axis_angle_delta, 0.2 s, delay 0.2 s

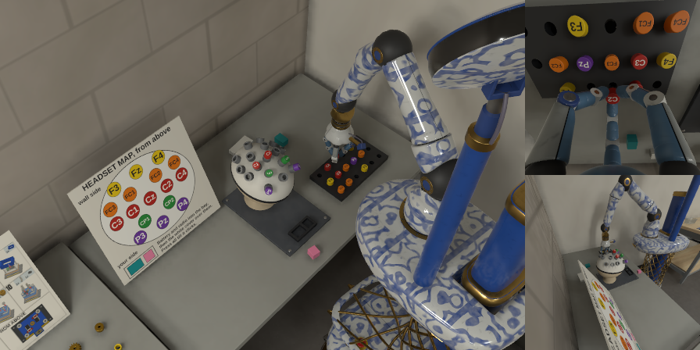R 470 -54 795, 0 0 -100, 40 91 0, 14, tips 0 -15 145, 13 7 146, -14 8 145. Base. Camera -400 913 2331, 49 -37 -79, -61 -79 -1

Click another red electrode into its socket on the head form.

position: 0.3 4.6 8.0; rotation: 0.96 -0.25 0.07 7.2; gripper: 0.0; thumb: 0.0 1.8 -1.0; index: -2.4 -1.3 -1.6; middle: 2.4 -1.3 -1.6
base: 0.0 0.0 0.0
